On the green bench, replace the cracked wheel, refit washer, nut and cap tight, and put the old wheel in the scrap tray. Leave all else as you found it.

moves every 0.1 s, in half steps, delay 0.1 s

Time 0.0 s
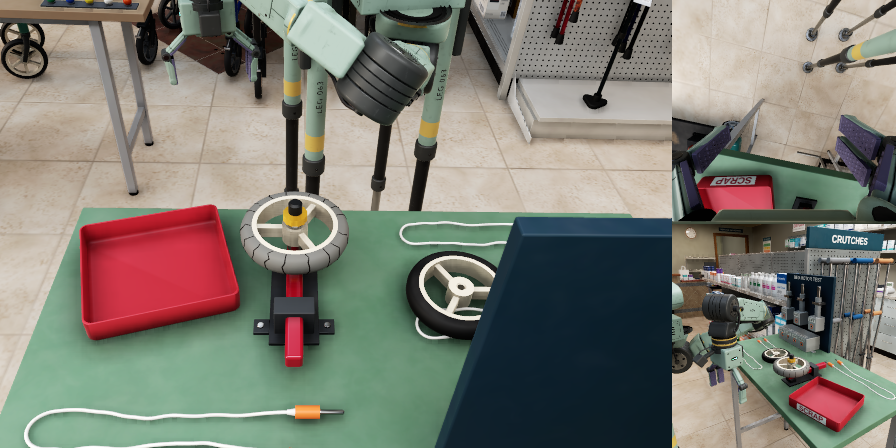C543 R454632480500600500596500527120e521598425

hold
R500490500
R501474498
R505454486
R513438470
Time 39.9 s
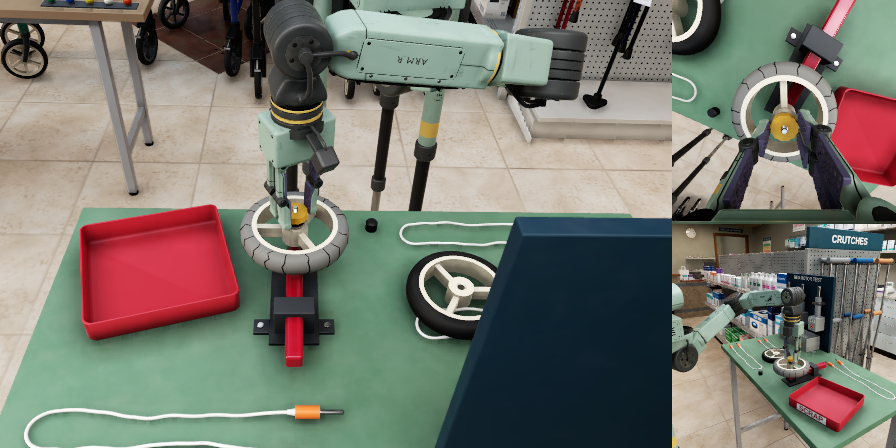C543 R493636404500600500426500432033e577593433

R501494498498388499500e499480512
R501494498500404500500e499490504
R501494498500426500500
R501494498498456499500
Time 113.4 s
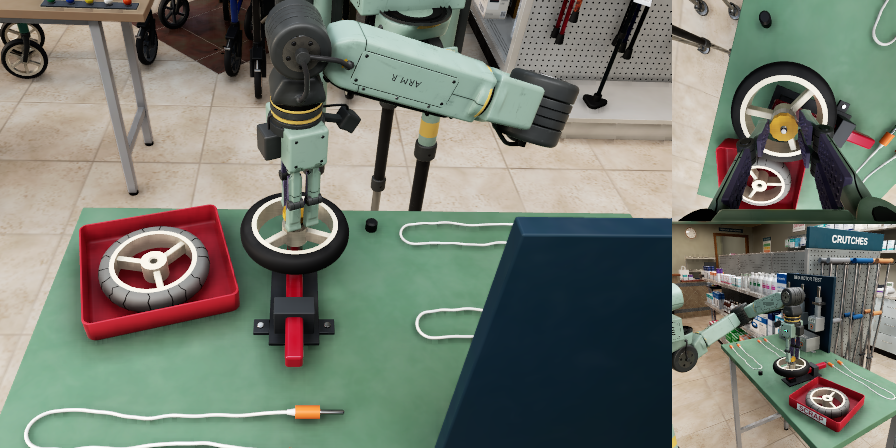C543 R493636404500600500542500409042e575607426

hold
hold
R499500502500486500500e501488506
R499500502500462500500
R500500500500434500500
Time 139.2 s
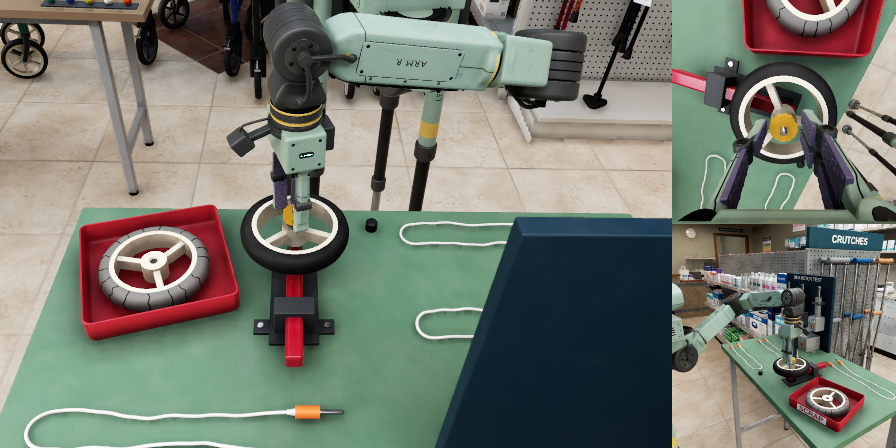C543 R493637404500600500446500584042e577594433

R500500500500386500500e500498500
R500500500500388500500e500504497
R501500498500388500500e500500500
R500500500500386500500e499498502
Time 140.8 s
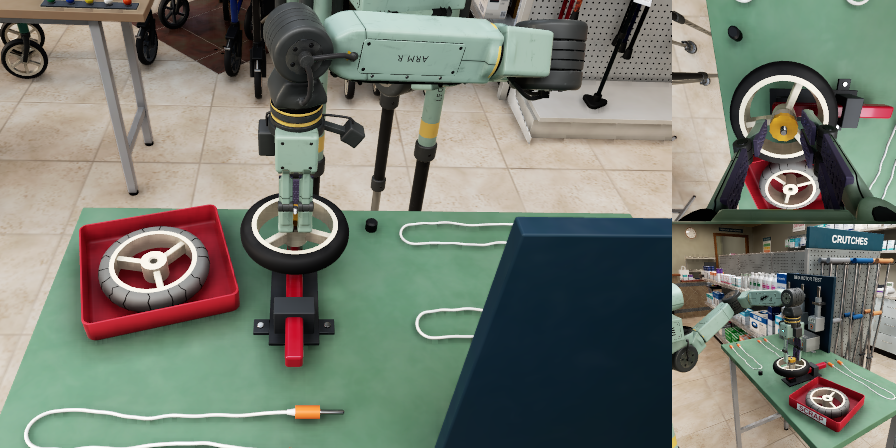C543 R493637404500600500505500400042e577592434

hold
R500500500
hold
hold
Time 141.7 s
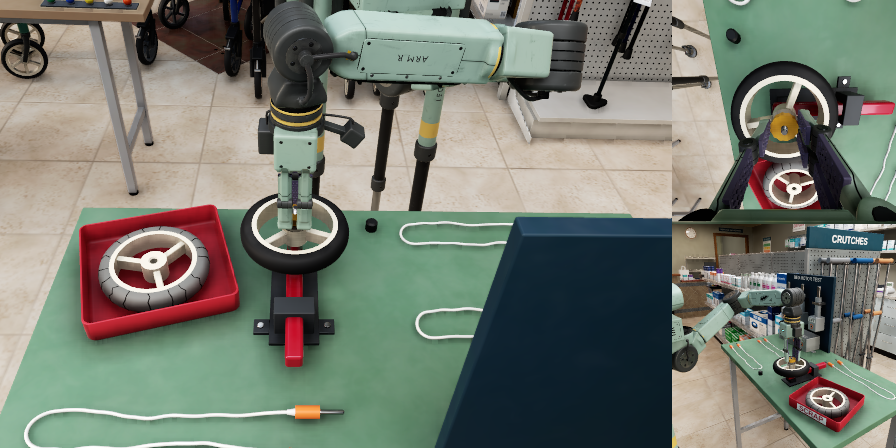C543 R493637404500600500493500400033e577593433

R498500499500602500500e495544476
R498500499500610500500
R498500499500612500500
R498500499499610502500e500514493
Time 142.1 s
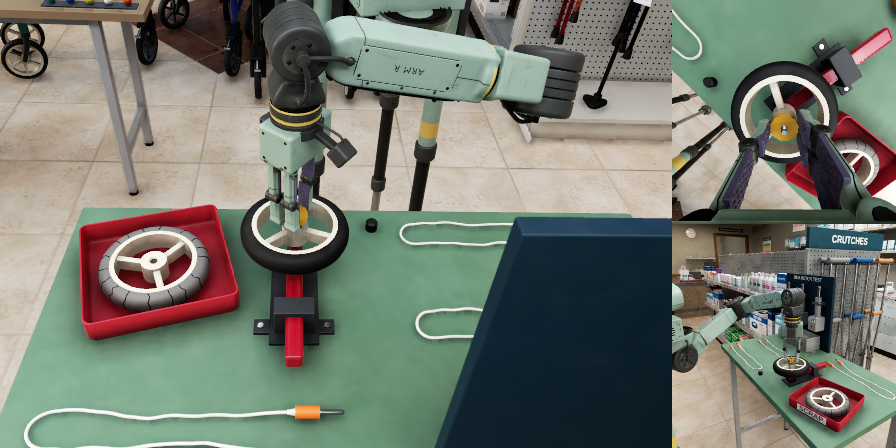C543 R493637404500600500427501432033e576602429

R498500499499614502500
R498500499500612500500e502498501
R498500499502614501500e502500501
R498500499502612501500e502494504
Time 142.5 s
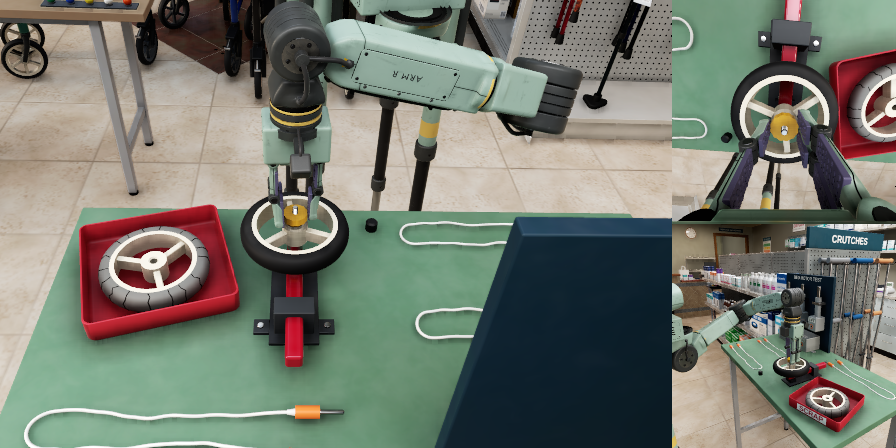C543 R493637404501600500400501509033e576602429

R498500499500614500500
R498500499499612502500e503498502
R498500499500612503500
R498500499502612501500e502498501
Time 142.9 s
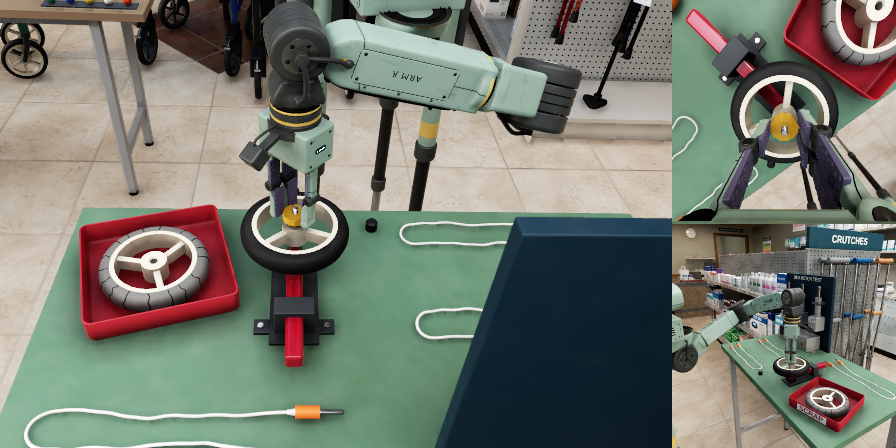C543 R493637404500600500440500580033e576603428

R497502500500612500500e500498500
R499500502500610500500e502498501
R500500500502614501500e500502500
R500500500502614501500e502498501
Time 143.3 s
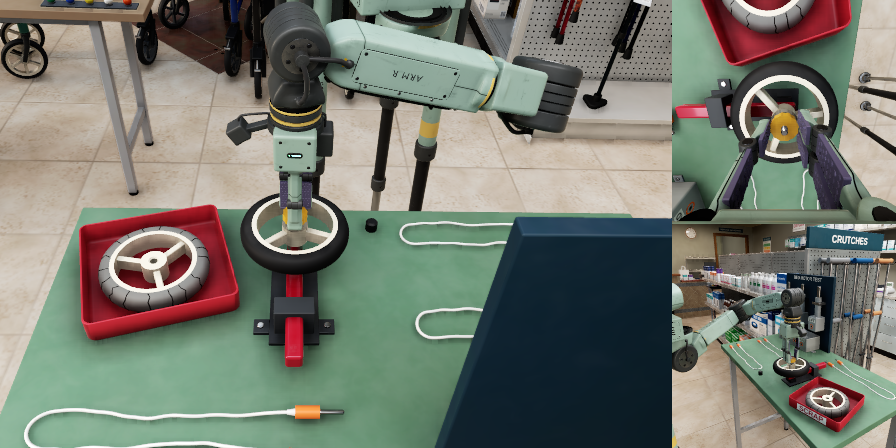C543 R493637404500600500519500598033e576603429

R500500500500612500500e500500500
R500500500500612500500e500494503
R500502500500612500500e500500500
R500502500500614500500e500498500
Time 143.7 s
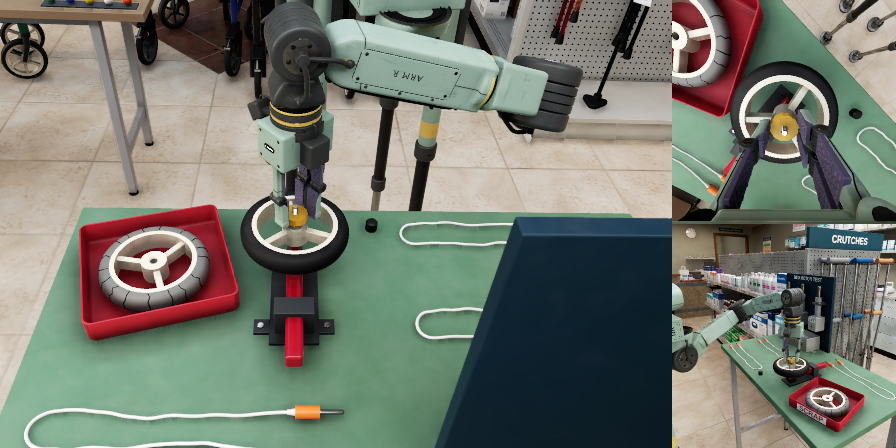C543 R493637404500600500586500551033e576602429

R500502500500612500500e498502499
R500502500500610500500e502500501
R500502500500612500500e500502500
R500502500500612500500
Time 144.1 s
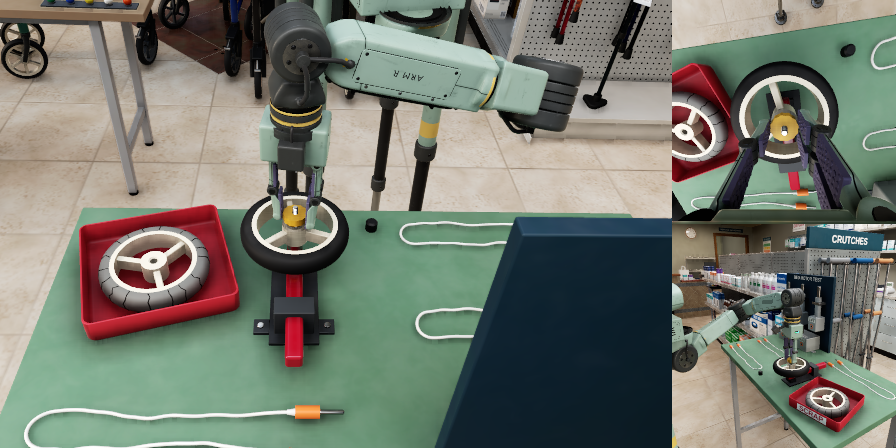C543 R493637404500600500596500471033e576602429

R500502500500610500500e498514493
R500502500500590500500e502496501
R500500500500568500500
R501500498500538500500
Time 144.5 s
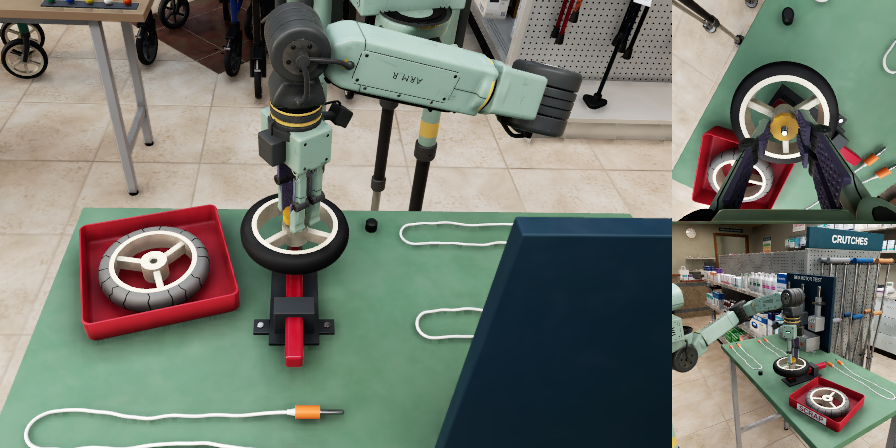C543 R493637404500600500552500414033e576604428

R501500498500514500500
hold
hold
R500500500500498500510
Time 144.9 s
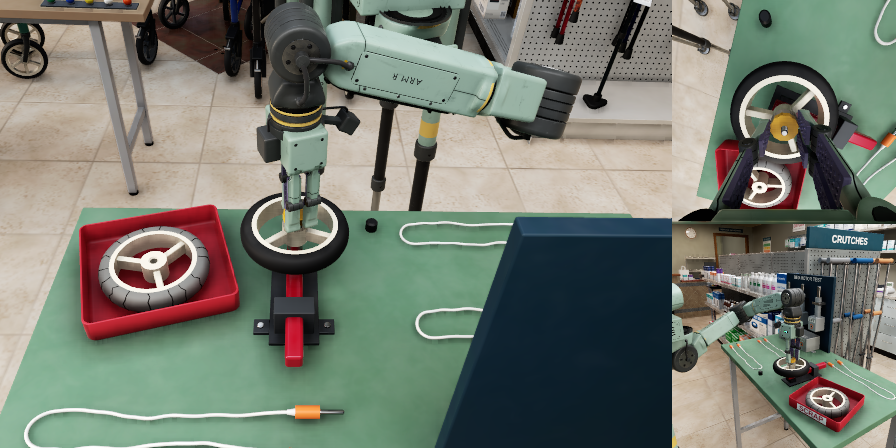C543 R493637404500600500541500409033e576605428

R500500500500498500509
R500500500500500500500
hold
hold
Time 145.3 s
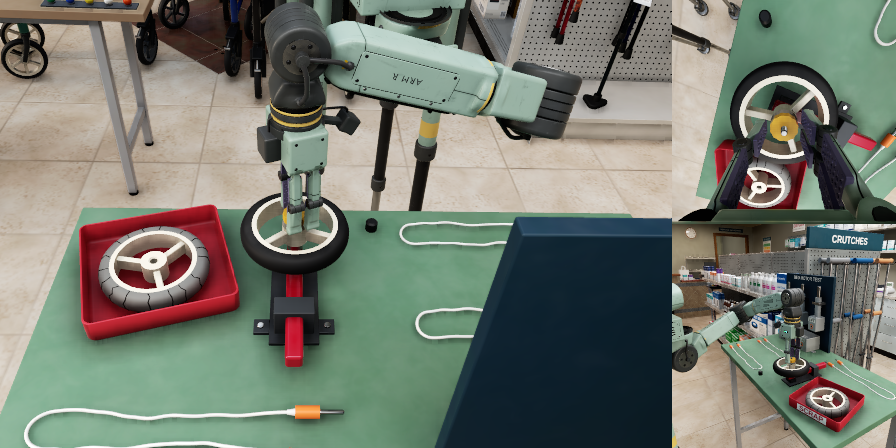C543 R493637404500600500542500409042e576605428

hold
R500500500500488500500
R500500500500464500500
R500500500500436500500
R500500500500410500500
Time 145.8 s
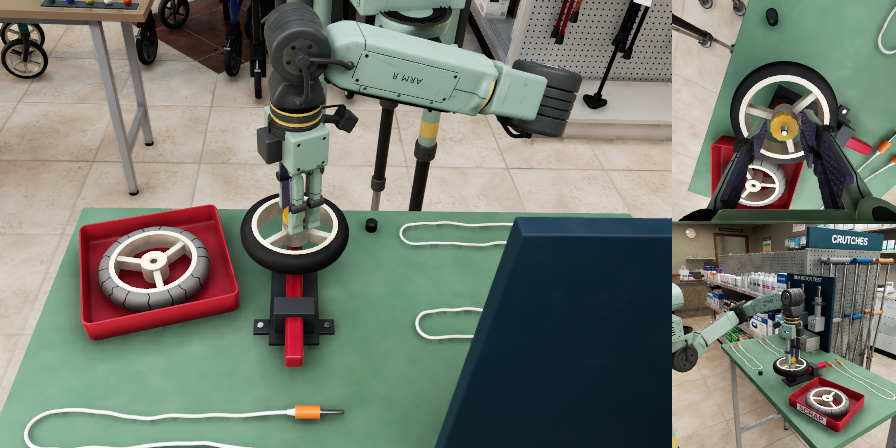C543 R493637404500600500558500418042e576602429

R500500500500394500500e504458521
R501500498500388500500
R500500500500388500500e502470517
R500500500500388500500e501486508
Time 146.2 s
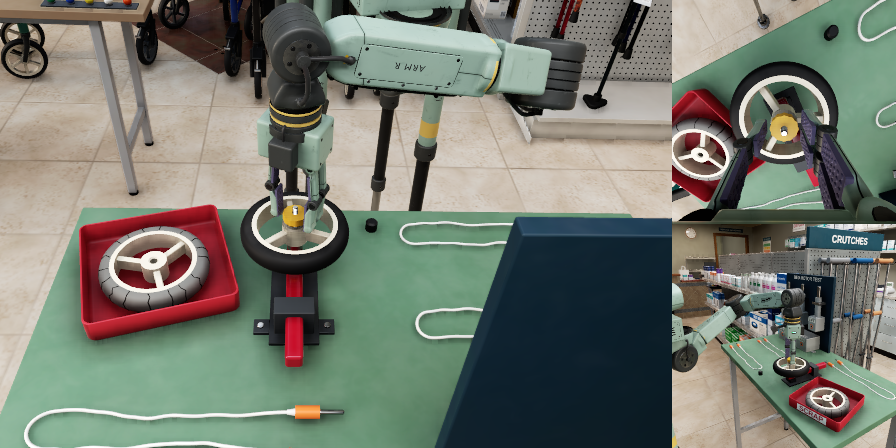C543 R493638404500600500599500483042e577594433

R501500498500388500500e501504498
R500500500500390500500e502500501
R500500500500390500500e500500500
R500500500500388500500e502498501
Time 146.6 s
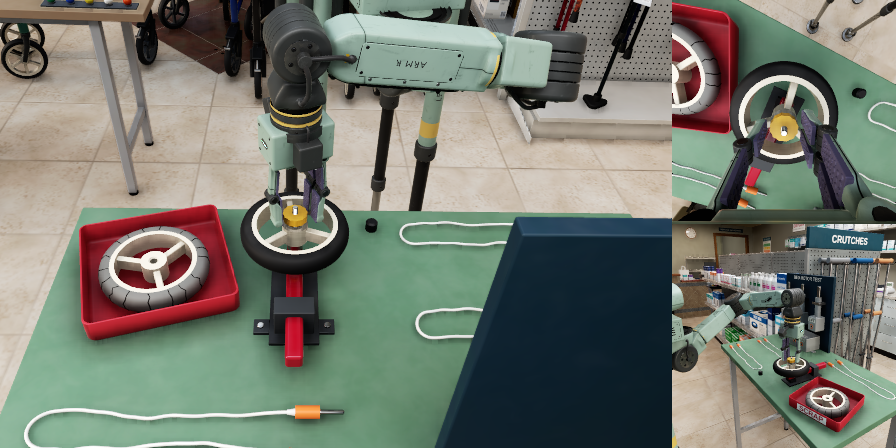C543 R493638404500600500579500561042e577594433

R500500500500386500500e501508496
R500500500500388500500
R500500500500388500500e502498501
R500500500500386500500e500504497
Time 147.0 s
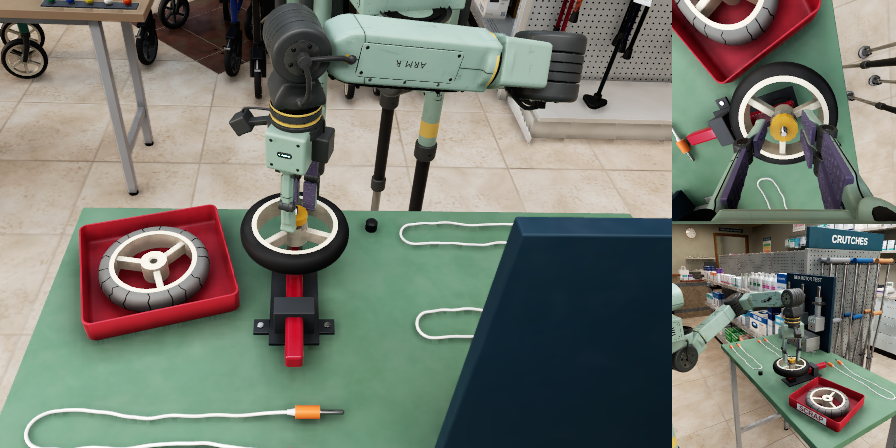C543 R493638404500600500508500600042e577593433

R500502500500386500500e500506497
R500502500500390500500e500508497
R500500500500390500500e500500500
R500500500500388500500e500498500
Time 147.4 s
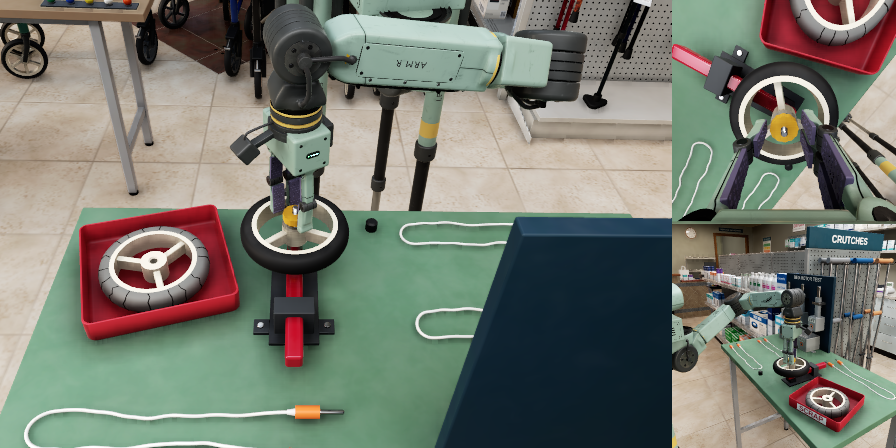C543 R493638404500600500431500572042e577595433

R500500500500400500500e499496502
R500500500500424500500e499496502
R500500500500452500500e498502499
R500500500500478500500
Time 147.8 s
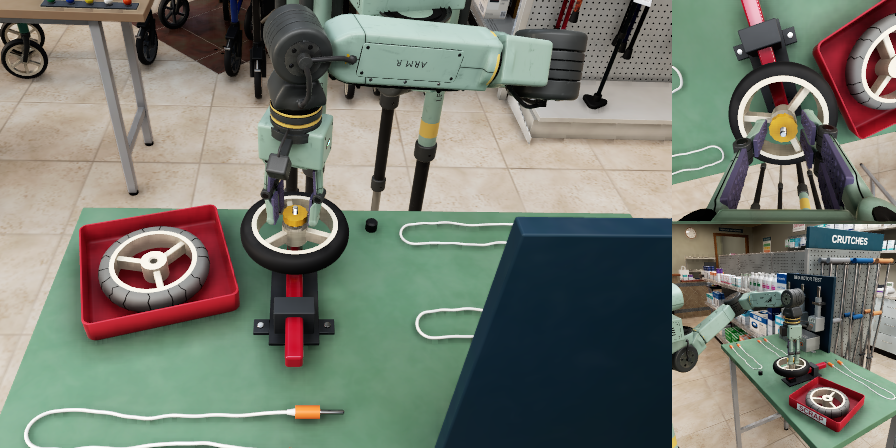C543 R493638404500600500401500514042e577594433

hold
hold
R500500500500500500481
hold
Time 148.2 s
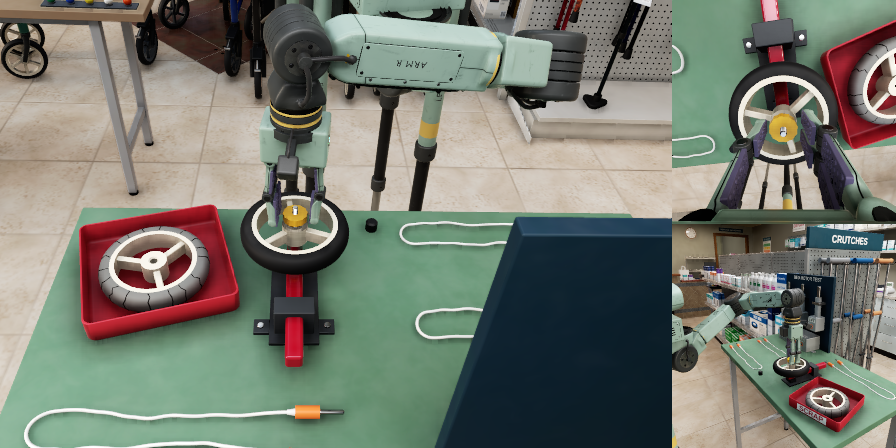C543 R493638404500600500400500509041e577594433

hold
hold
hold
hold
